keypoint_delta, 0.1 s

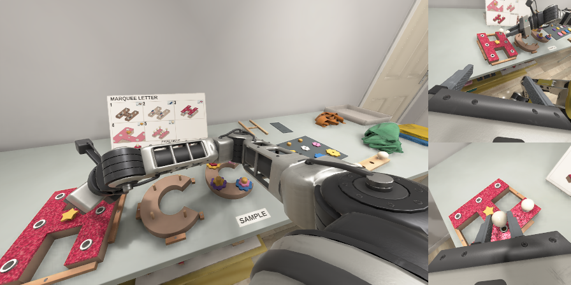R -320 305 241, -75 63 20, 26 0 97, 31. L -449 184 -96, 23 56 80, 96 0 -28, 110. Base. Head -44 32. Camera 405, 0 52 85, 100 0 0

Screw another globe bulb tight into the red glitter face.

R505517499500499504498499495 B500500500 E499500
